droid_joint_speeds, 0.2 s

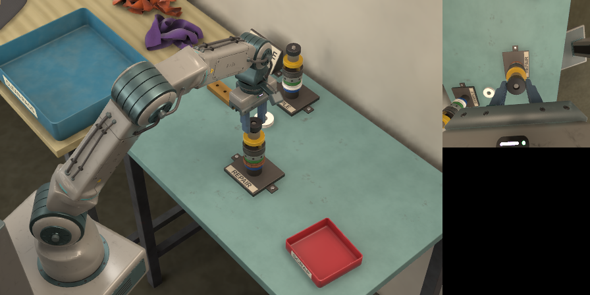R joints 56 31 47 95 -25 64 -76, 536 -194 188, 1 -1 -100, -96 28 -1, 39. Torso joints 515. Camera -536 -871 1455, 55 40 -73, 55 -83 -4

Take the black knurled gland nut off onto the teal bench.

[0.30, 0.22, 0.52, -0.02, -0.36, 0.14, -1.68, 1.00, 0.002]
